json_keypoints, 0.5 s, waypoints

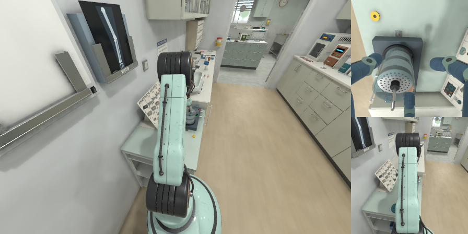R -87 -585 219, 0 -18 -98, 74 -66 12, 74, tips 0 -52 147, 36 21 143, -36 21 144. Base. Head -89 41. Camera -30 126 774, 1 -75 -66, -100 -2 0
{"arm": {"points": [-87.0, -563.2, 337.0, -121.8, -554.0, 213.2, -52.3, -616.7, 224.9], "thumb": [0.0, -52.3, 147.0], "index": [36.0, 20.7, 143.4], "middle": [-36.1, 20.7, 144.1]}, "base": [0.0, 0.0, 0.000], "head": [-1.555, 0.716]}

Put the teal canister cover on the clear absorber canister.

{"arm": {"points": [-53.1, -518.0, 306.9, -76.4, -512.8, 184.9, -28.7, -556.3, 191.2], "thumb": [0.0, -30.9, 134.6], "index": [26.6, 15.2, 132.7], "middle": [-24.8, 14.6, 132.5]}, "base": [-0.2, 0.2, 0.000], "head": [-1.553, 0.716]}
